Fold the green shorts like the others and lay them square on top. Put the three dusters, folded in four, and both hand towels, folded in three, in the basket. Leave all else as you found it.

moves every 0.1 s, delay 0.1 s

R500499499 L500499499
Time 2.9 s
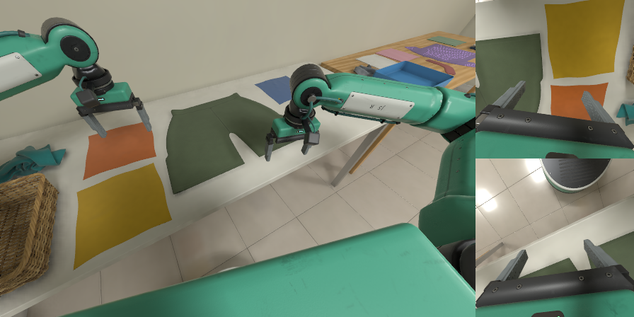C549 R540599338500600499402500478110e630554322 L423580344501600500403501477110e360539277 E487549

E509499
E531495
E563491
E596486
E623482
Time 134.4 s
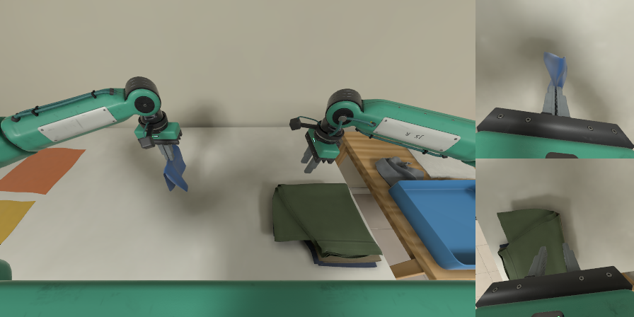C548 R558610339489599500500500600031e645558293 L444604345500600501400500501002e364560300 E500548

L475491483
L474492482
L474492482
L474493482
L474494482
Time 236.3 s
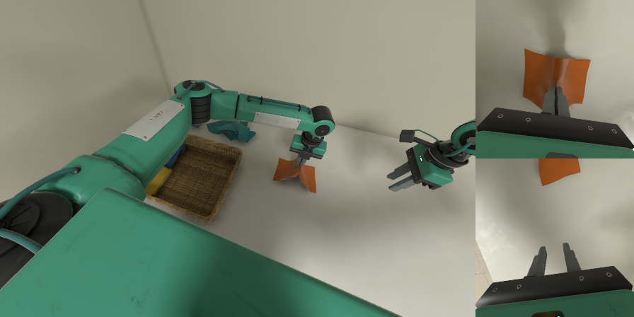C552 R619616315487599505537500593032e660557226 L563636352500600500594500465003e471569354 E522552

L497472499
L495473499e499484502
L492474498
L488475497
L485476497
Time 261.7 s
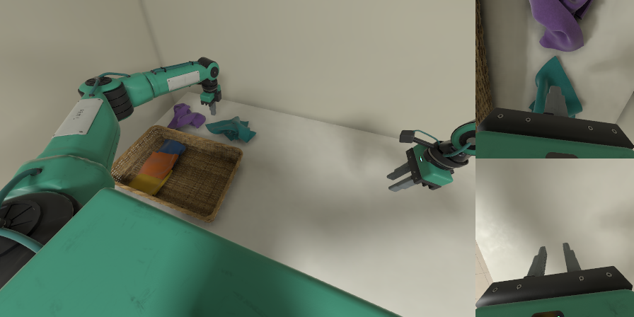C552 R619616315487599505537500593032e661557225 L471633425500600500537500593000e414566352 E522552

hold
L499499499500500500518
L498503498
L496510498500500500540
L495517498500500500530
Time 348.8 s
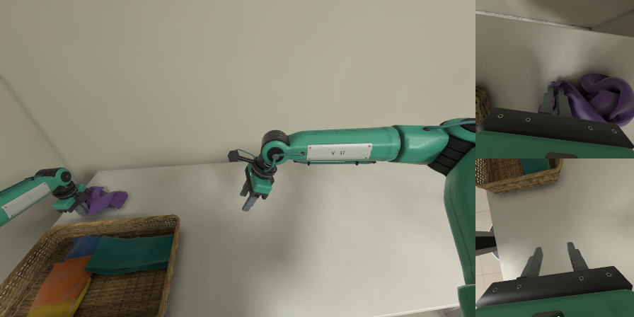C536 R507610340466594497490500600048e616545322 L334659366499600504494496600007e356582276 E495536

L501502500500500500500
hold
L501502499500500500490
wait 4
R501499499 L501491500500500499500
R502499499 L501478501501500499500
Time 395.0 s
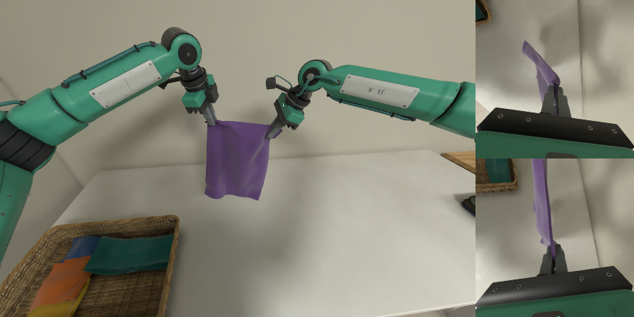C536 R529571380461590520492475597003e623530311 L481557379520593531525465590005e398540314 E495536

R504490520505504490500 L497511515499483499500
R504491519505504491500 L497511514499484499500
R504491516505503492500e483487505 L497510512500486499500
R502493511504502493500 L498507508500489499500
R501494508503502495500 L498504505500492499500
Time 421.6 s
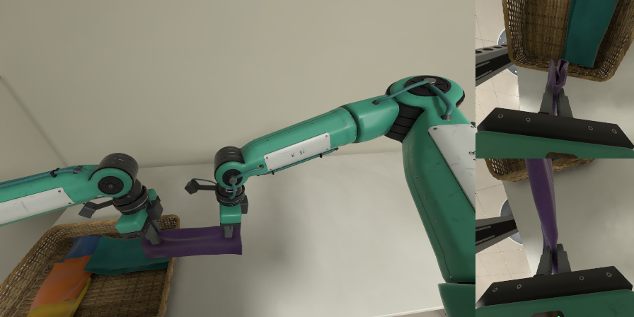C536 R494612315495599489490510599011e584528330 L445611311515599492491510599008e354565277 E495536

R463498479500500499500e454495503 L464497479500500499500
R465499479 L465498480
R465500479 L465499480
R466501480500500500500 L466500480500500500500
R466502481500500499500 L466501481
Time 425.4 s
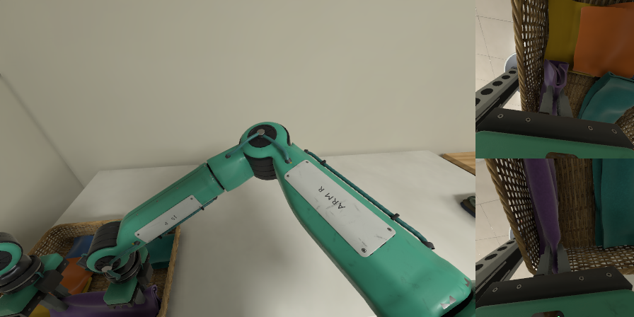C536 R439643289501599487490513599011e519551326 L392641285519598489492513599008e342559213 E495536

R499516515e503522503 L499516515
R500516511502500500500e503526503 L500515511502499501500
R501513508503500501500 L501513508503499501500
R501509505503501501500 L500509505503500500500
R500504502 L501504502
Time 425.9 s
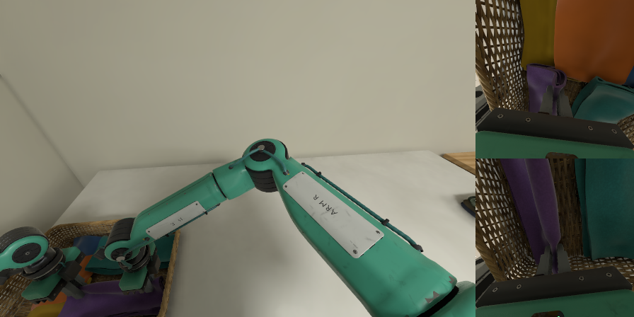C536 R439652297501599488490512599011e521561327 L391650293518598490491512599008e341563222 E495536

R500501499
hold
L501499499
R501499500500500500518 L501499500501500500520
R501498505501500500500 L500498504
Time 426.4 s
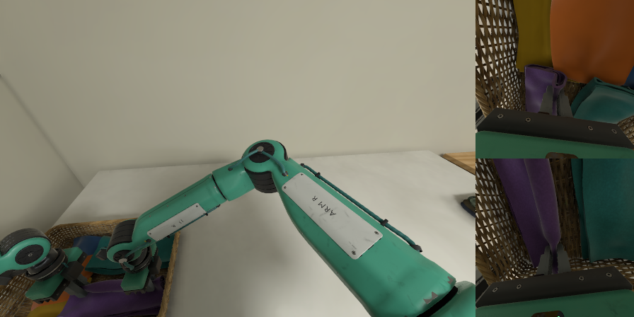C536 R439653297501599490491510599011e520561327 L391651294519598491491510599008e341563223 E495536

R500496509503500500523 L500497509502500501519
R500494511505500500500e500498500 L500494511504500501500
R500491510506500501500e502498501 L500491509506499501500
R500488506505500501500e502499501 L500487506506499500500
R501486502504500500500e503498501 L501485503504500500500
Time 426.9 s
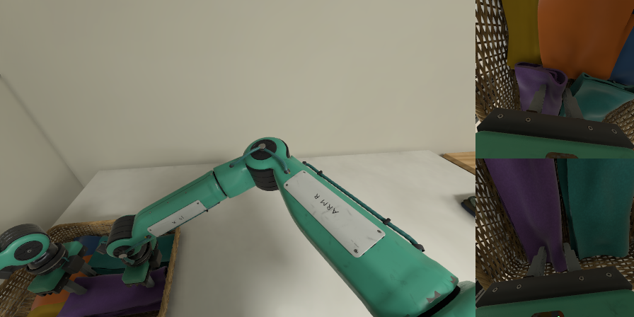C536 R438650302500600497490503599034e521560327 L390648298517598498490504599034e341563223 E495536

R501486501 L501485502
R501485501501500500500 L501485501501500500500
R501485500 L501485500
R501485499501500500500 L501485500501500500500
R501490499 L501490499
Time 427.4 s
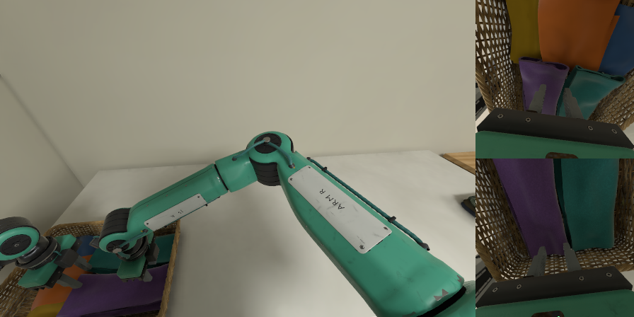C536 R438643303500600500490500600034e522556328 L390640300518598501490500600034e341561219 E495536

hold
hold
hold
hold
hold
R501485499500500501509 L499486500500500501509
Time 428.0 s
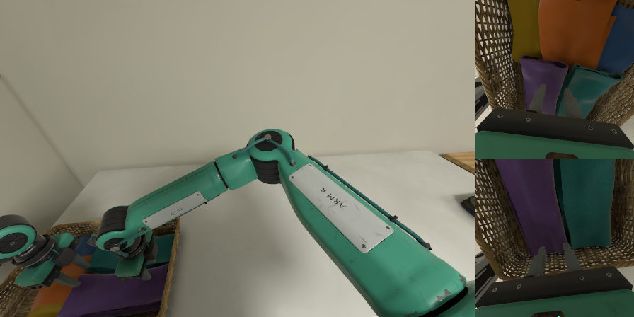C536 R438641303501600500490500600034e522555328 L390639300518598502490500600034e341561218 E495536

R502471500500500502524 L497473500500500502524
R505462501500500502500 L496465500500500502500
R508461501500500502511 L493462501500500503513
R512466503500500503500 L490467501500500503500
R519474504499500502509 L488473501499500504509
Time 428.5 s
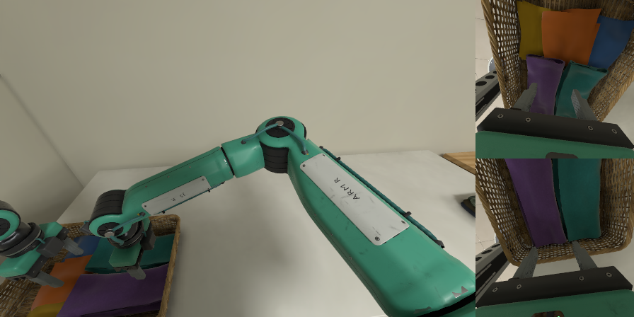C536 R439626304497600500490499600069e527547329 L388625300514599502490500600068e341560216 E495536

R528479507499500502500 L486477501499500504500
R537482510500500502510 L483480501500500505510
R545484510500500502500 L482482500500500505500
R550486510500500502509 L481483500499500505510
R551488511500500502500 L481486500499500505500
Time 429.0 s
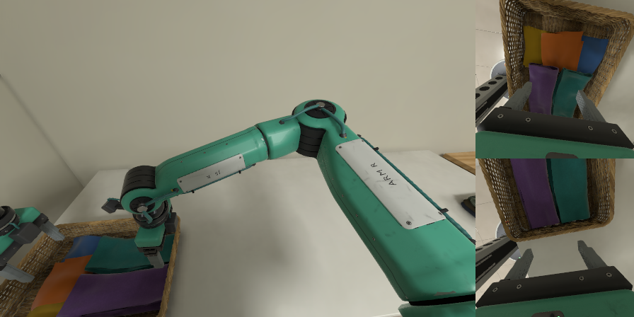C536 R456615309493600500491500600088e548540334 L379613300507600501491500600087e341559214 E495536

R551489511499500502505 L483488500500500505504
R548489510e553495498 L485490500500500504500
R545490508500500501500e549494495 L487491500500500504500
R544490507500500501500e548496492 L488492499500500504500e499503502
R544491507500500502504 L488493499500500504504
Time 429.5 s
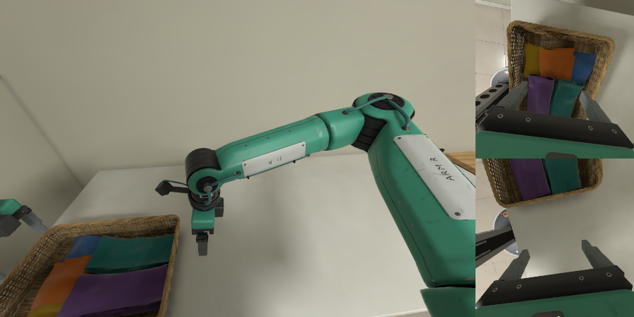C536 R482609315489599499490500600102e578537334 L369607301499600500491500600101e341558213 E495536

R544491508 L489493500499500503500
R544492508499500501500 L490493500499500503500
R544493507499500501500 L491494500500500503500
R544493506500500502504e547504478 L491495499500500503504
R541494505e544503477 L492496499500500503500
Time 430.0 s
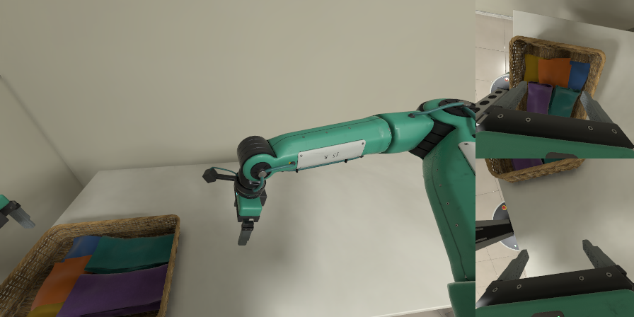C536 R506605319485599498491500600106e606538326 L363604301493600499490500600105e341559213 E495536

R537496504500500501500e537505478 L494497499
R529497503e528505482 L496498499500500502500
R520498503 L498499499
R511499501500500500500
L500499499
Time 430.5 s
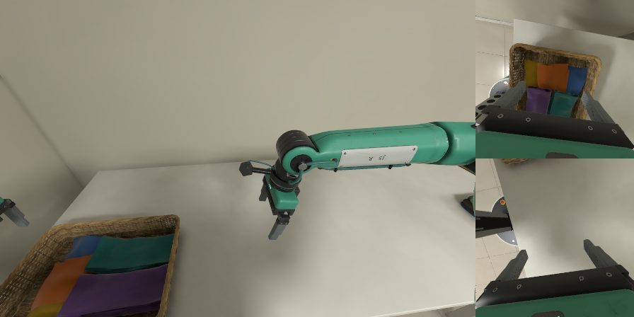C536 R523603322483599499491500600110e625540315 L359603301490599499490500600109e341559213 E495536

hold
hold
E502501
E518506
E546516
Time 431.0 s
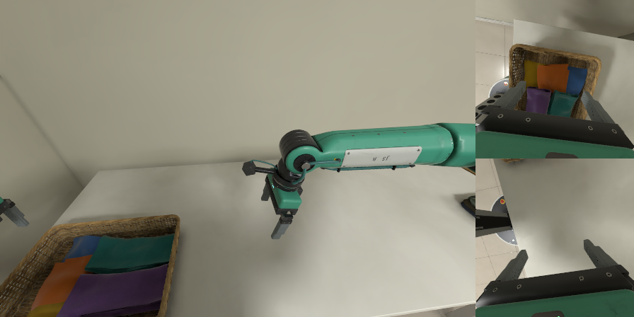C536 R524603322483599499491500600110e626540314 L359603301490599499491500600109e341559213 E495536

E580527
E608537
E623542
E622541
E605535
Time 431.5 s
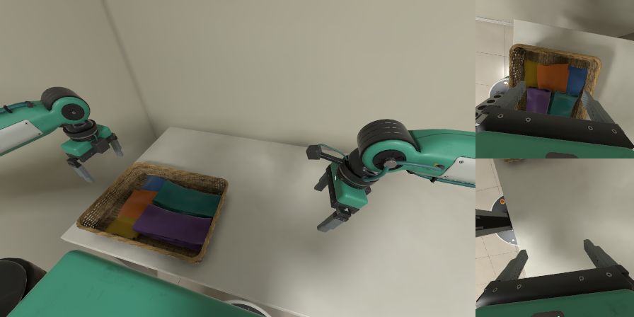C545 R561600306484599506533500595110e651537256 L402600356490599504533500595109e349556283 E519544

E573525
hold
hold
hold
hold
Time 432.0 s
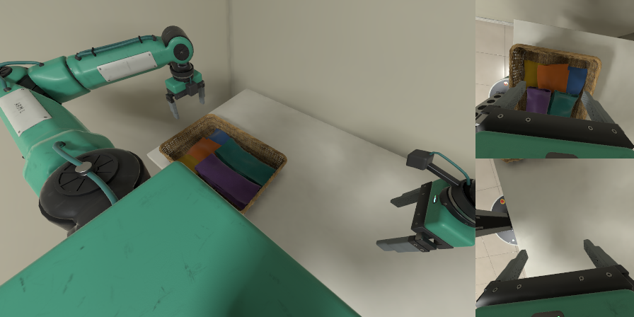C552 R586597280487599511566500575110e650535200 L457597386492599507566500575109e381553338 E542552

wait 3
E494498
E477494
E451488
E421480
E393473
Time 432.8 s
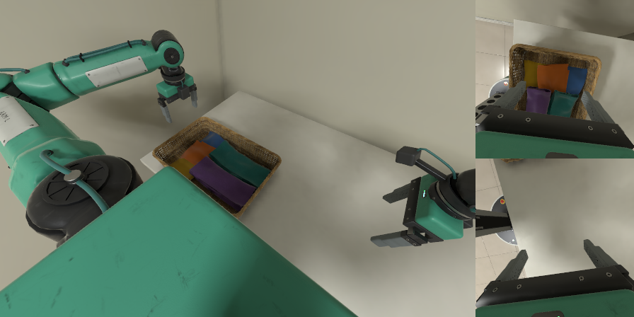C551 R582597286487599510560500580110e652535212 L445598382492599506560500580109e373554328 E537551

E369467
E351463
E340461
E337460
E343461
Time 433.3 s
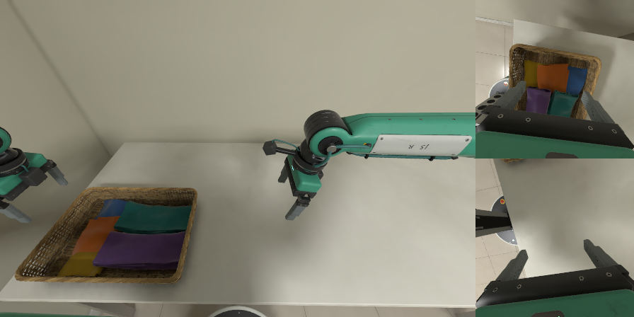C541 R527601322483599499493500600110e628539311 L361601306490599499493500600109e341557218 E497541

E355464
E375469
E400476
E431483
E461490
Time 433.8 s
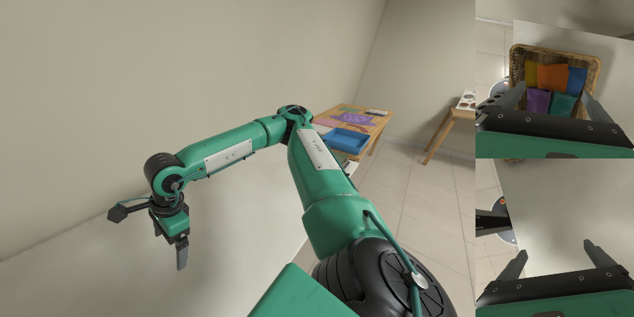C530 R455605311488599488426500567110e536543374 L347605184493599492426500567109e393561107 E453530

hold
hold
hold
hold
hold
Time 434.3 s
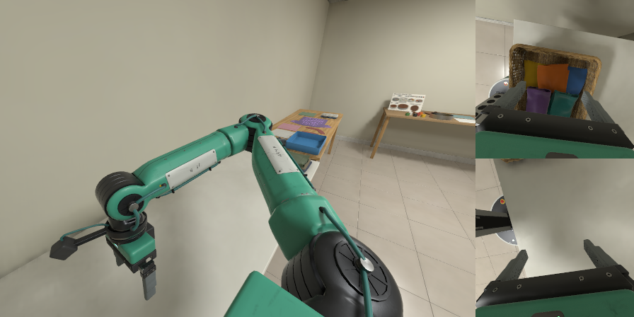C528 R444606304490599486418500557110e516544377 L354606164494599491418500557109e411562093 E445528

hold
hold
hold
hold
hold
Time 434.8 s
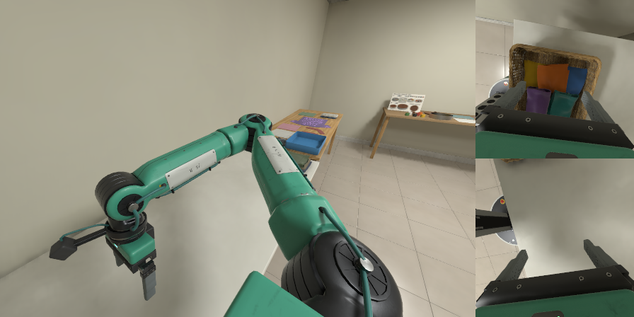C528 R444606304490599486417500557110e516544377 L354606163494599491417500557109e411562093 E445528

hold
hold
hold
hold
hold
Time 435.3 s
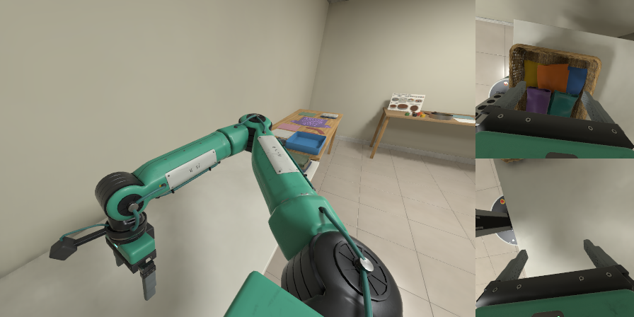C528 R444606304490599486418500557110e516544377 L354606163494599491417500557109e411562093 E445528

done
